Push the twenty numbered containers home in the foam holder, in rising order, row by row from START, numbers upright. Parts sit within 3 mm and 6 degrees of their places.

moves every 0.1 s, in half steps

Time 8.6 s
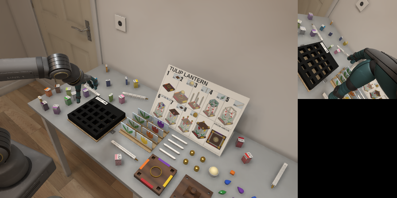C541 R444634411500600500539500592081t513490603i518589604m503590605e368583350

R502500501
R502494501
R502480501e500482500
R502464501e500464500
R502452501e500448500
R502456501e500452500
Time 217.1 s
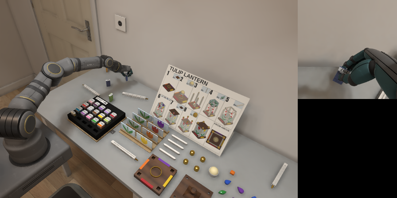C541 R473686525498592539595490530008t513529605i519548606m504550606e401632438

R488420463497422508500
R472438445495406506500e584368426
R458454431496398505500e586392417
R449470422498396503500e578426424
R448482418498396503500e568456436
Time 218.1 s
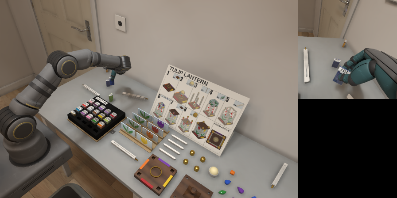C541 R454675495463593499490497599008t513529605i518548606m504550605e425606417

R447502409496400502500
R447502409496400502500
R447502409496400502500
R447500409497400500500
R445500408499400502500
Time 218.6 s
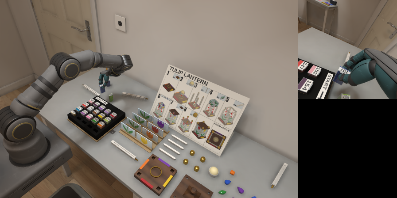C541 R443675476474593475428498570008t513529605i518548606m504550605e428607417

R445500408498400503500
R443502407499402504500e470480509
R445502405496402505500e461472507
R445500405498402506500
R445500405496402505500
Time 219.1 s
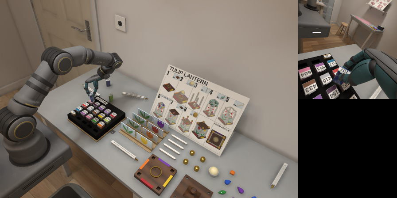C541 R432675458493593464400496508008t513529605i518548606m504550605e421602418

R445502405496402505500
R445506405495404506500
R447514409495404506500
R452524416492404507500
R462532432493414505500
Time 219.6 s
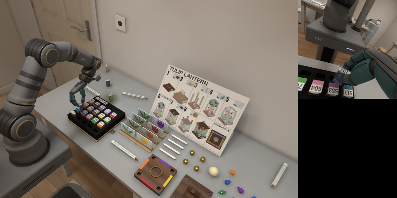C541 R422678440514593465418492443008t513529605i518548606m504550605e412593414

R476534453493430502500
R489526476496454502500
R497516490
R500506497499490502500
R501502498
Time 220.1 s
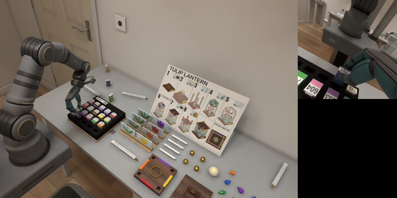C541 R419682436522592468436489424008t513529605i518548606m504550605e408592415

hold
hold
R501508498503504500500
R500514500506506499500
R500516500
R500512500
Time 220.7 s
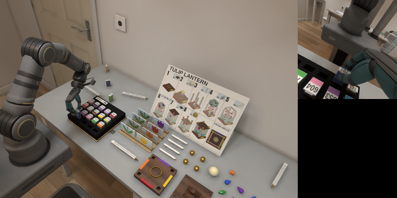C541 R419684436522593470434491425008t513529605i518548606m504550605e408592415

hold
hold
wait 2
R503500500502502501500
R503502500
R503508500
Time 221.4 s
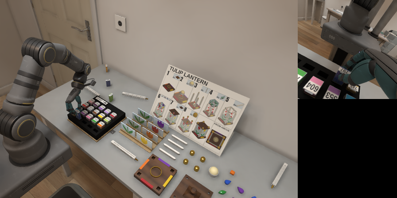C541 R419685436521593470434491426008t513529605i518548606m504550605e409593415

R501512498
R500518500499500502500
R500518500
R502518501
hold
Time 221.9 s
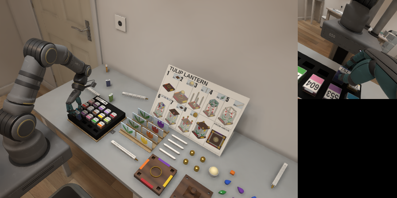C541 R419687436520593470434490426008t513529605i518548606m504550605e409594417

hold
R502508497
hold
hold
R501504498t501509497i500493498m500497498
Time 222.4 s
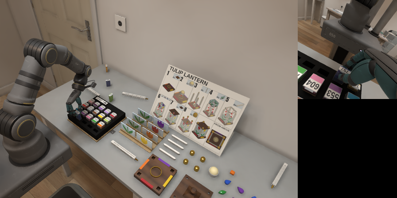C541 R419688436521593470434491426008t514529605i518549606m504550605e410594417

R503498500502500501500t500501500i500499500m500499500
R501494498506500502500t500499500i500501500m500501500
R503486500512500504500t500498500i499501500m500502500
R506468499522500507500t500498500i500502500m500502500
R508454499531498512500t500498500i500502500m500503500
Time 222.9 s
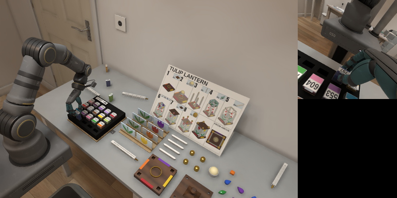C541 R419686436519595475434493425013t514526605i518551606m504552606e409591414

R514460501539498513500t500493500i500509499m500508500
R518476504540498514500m500508499
R519490505540498514500t499496500i500505499m500504500
R519498505537498514500
R515504504525498510500m500498500
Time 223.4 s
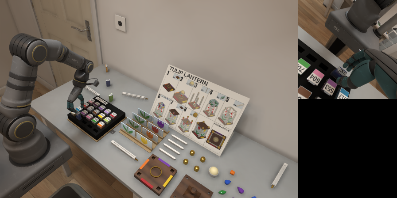C541 R422681438510600502435508425026t513520605i518559605m504560606e408584402

R509512502
R504520501506500502500
R503528500e502508514
R503536500
R502546501m499502501
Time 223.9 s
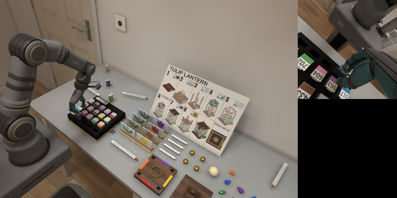C541 R423683438507599509435511425022t513520605i518555604m504555604e409584402

R500554503
R502558504i500506502m499506502
R503550505i500507504m500507503
R503540505i500508503m500508503
Ri500508503m500508503
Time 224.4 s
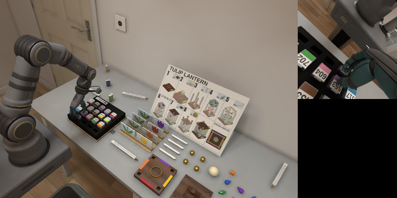C541 R423689437507599508435510425023t513520605i518555604m503556605e411586405

hold
Ri500508503
Ri500509503m500508503
R505514504t500496499i500515502m499513502
R505502504i500517502m499514502
R506484515501504498500t500496500i500517502m499514502
R508458535500512500500i500516501m500511501
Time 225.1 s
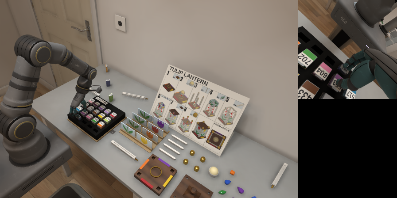C541 R423689438507599508434510425036t512517604i517565607m503567606e410586405

R516448564499530502500i500507499
R524452593496556505500i500494499m501495499
R532472614495576506500i500491499m500492499
R535488627495590509500m500492499
R535496630497596510500i500496500
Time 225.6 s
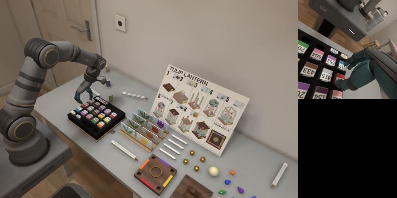C541 R428681456506600503411507455037t512515605i517565606m503565606e415592411

R535500630500598510500i500498500
R535500630500600510500
R537500631501600511500
R538500629504600511500
R537500628505600509500
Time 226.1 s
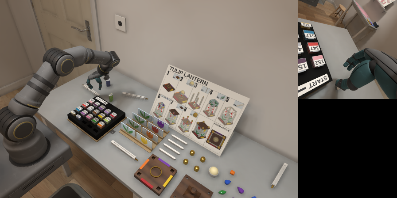C541 R435681483499600499403500522035t512516605i517563606m503563605e423605419

R537500628507600511500
R535500630508600509500
R535502627509600507500
R533506620511600506500
R528512601511590506500e474514523
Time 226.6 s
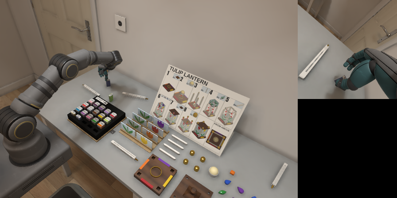C541 R441681509495600506440492580035t512516605i517563606m503563605e423612423

R520518572510572503500
R513520541506548502500
R506514518503526500500
R503506505503512500500
R502502501
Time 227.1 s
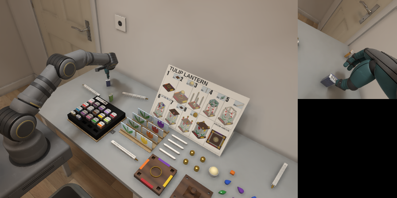C541 R444684519496599511470488595035t512516605i517563606m503563605e420613426

hold
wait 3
R500500500
R499500502
hold
hold
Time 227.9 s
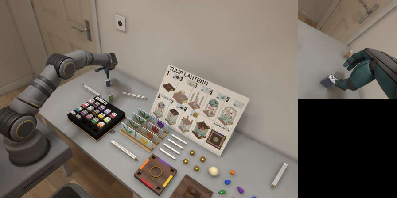C541 R444685519496599512471487595035t512516605i517563606m503563605e420613426

hold
R501520498498498499500t500503500i500496500m500497500
R502542497498494499500t500505500i500494500m500495500
R502556497t500505500i500494500m500495500
R501552498t500505500i500494500m500495500
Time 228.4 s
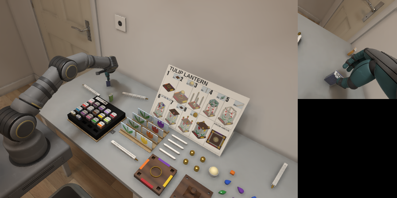C541 R444691519497599511469488594025t513520605i517557606m503559605e421617427

R498538499t500505500i500494500m500495500
R498526499t500505500i500494500m500495500
R501514498t500505500i500493500m500495500
Rt500506500i500493500m500495500
Rt500506500i500493500m500495500
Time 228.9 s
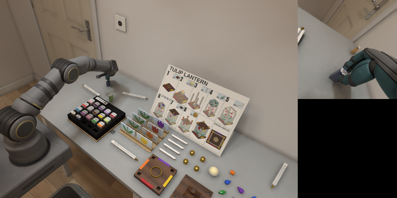C541 R444695519497599511468488594011t513526605i518549606m503551605e422620428

Rt500501499i500498499m500495500
Rm500495500
Rt500508498i500492498m500499499
R501492498t501516496i500489497m500499498
R501480498t502521493i499486495m500497497
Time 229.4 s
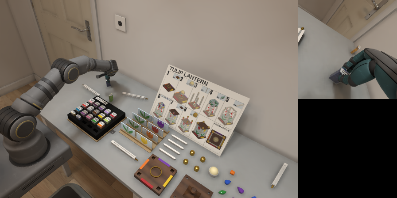C541 R444695519497599511468488594009t512527605i519547607m503550605e422620428

R501454498499504502500t502520493i498486494m501495497
R500424500499512502500
R504404485494532501500t503519494
R512404459491556498500t504519493
R524422427488578499500
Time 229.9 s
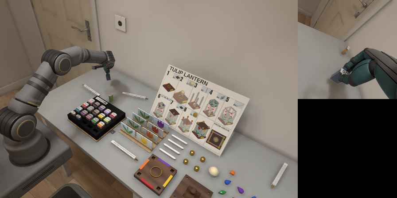C541 R445680516499600508488492599008t511528605i516547606m504549605e417608424

R534448402487590500500
R542472385486598502500
R545488378486600504500
R545494375486600504500
R545498375488600506500e397484498
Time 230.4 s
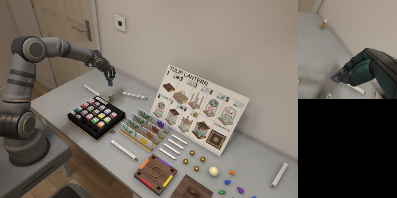C541 R453675492499600499553501585008t512528605i516547606m504549605e400591416

R548498375489600507500e397502511
R548498375492600507500
R548496375493600505500
R547496376495600503500
R547496376498600503500
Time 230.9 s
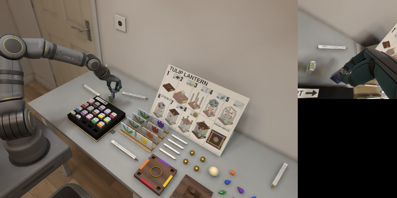C541 R462675467492600498595508530008t512528605i516547606m504549605e382593419

R545498375498600503500
R546498373497600500500
R545498372497602500500
R545498375497600498500
R543500374497600498500e514564547
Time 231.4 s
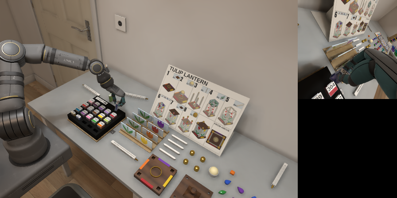C541 R471675441492600504592509461008t512528605i516547606m504549605e377602425

R543500374495600496500
R543500374494600495500t505519493i500485494m499495498
R542500375492600494500
R544500377491598495500
R544500377490598497500
